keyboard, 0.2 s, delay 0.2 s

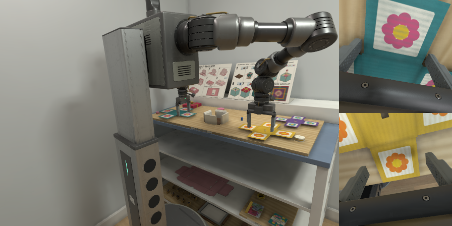R 423 350 871, 0 100 0, 72 0 -70, 98. L 78 378 1353, 0 100 0, -70 0 -72, 110. Base. Camera 416, -2 27 96, 100 8 0

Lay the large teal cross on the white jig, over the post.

-
